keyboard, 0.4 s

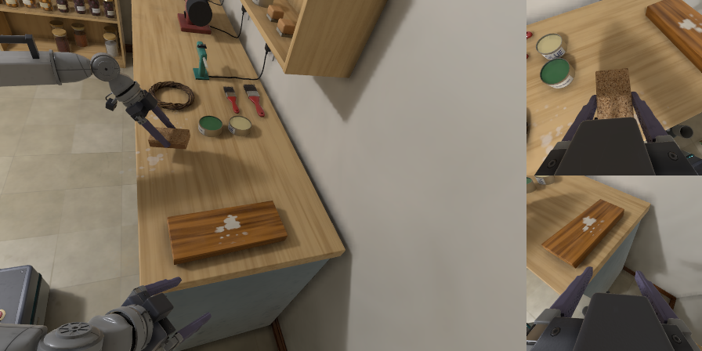R -10 580 186, 49 69 53, 73 0 -68, 80. L -152 600 659, 64 77 -2, -4 0 -100, 61. Camera 676, 17 72 67, 97 -23 0

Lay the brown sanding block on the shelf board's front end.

L> d22 r10 s66 k1 e16 l4 x13
